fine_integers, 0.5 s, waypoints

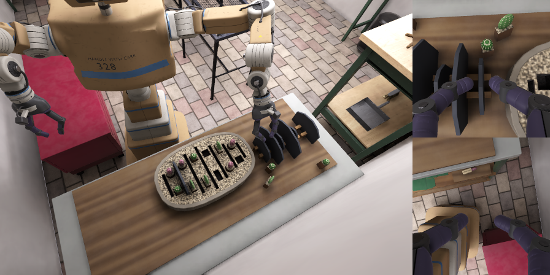R 367 -247 223, 24 0 -97, 0 -100 0, 31, tips 0 -24 146, 0 24 147. L 504 499 153, 53 17 -83, 27 -96 -3, 18, tips 0 18 146, 0 -17 146. Base. Camera 820 168 872, -44 12 -89, 22 98 3
36695,-24716,22276,31171,37,3873,3083,0,-2387,14626,0,2356,14697,50378,49884,15338,-28821,-3870,-8647,1815,0,1753,14583,0,-1722,14621,0,0,0

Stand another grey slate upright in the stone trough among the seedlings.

36694,-24733,22269,31175,31,3875,3100,0,-2343,14632,0,2365,14692,49543,54401,14862,-28819,-3832,-8697,1870,0,1784,14554,0,-1770,14630,1,4,2
